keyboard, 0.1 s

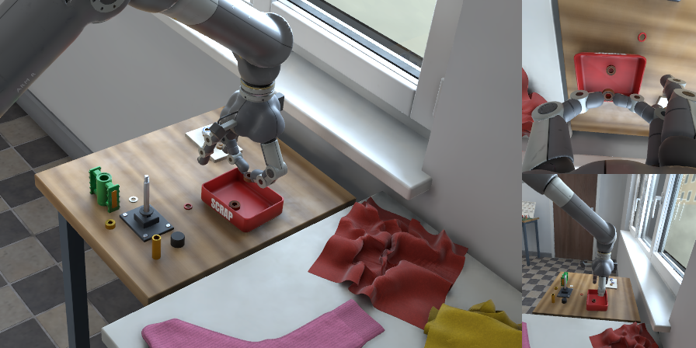R 56 937 1231, 0 100 0, -68 0 73, 14, tips 0 -20 158, 30 95 176, 0 16 160, -30 95 176. Base. Camera 1007, 5 60 80, 100 -8 0

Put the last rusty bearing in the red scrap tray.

> f7 w2 x14
